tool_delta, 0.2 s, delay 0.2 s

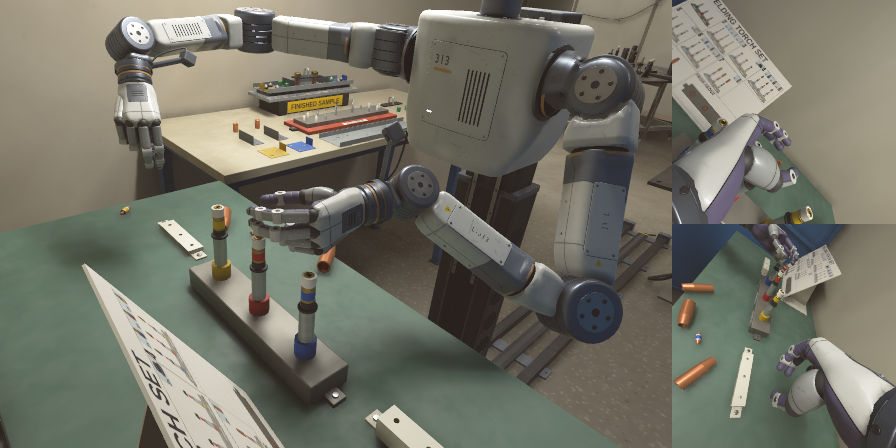R -328 330 825, 0 100 0, 36 0 -93, 30, tips 15 24 124, 24 69 125, 6 69 125, -10 40 66, -21 39 59. L -78 286 557, -98 9 18, 18 -4 98, 34, tips 15 -23 125, 24 -71 126, 6 -72 126, -10 -41 66, -22 -39 60. Base. Camera 502, 3 48 88, 100 -7 0

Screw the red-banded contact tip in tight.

R500500500500500500501t499500500i500500500m500500500r500500500l501500499 L504501502494443504491t500495499i500505499m500506499r500500499l500500499 B500500500
